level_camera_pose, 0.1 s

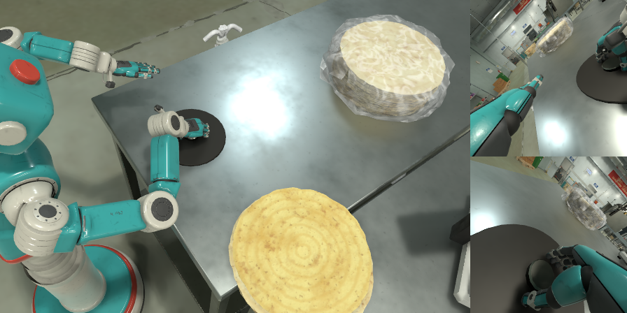R -46 879 637, -6 97 22, 88 -5 47, 52, tips 10 0 83, 14 62 83, 3 63 83, -8 63 80, -19 63 70. L -191 805 726, 26 96 -8, -80 16 -58, 19, tips 37 -68 49, 18 -95 64, 3 -99 70, -11 -95 65, -26 -81 56. Camera 898, 7 84 54, 100 -8 0
R488720409494597522588495547052t500500500i500500500m500500500r500500500l500500500 L452701432526596492420516442019t500500500i500500500m500500500r500500500l500500500

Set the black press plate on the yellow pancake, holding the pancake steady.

R488720409494597522588495547053t500499500i500498500m500497500r500497500l500495501 L452701432526596492421516442019m500500499r500500499l500499498
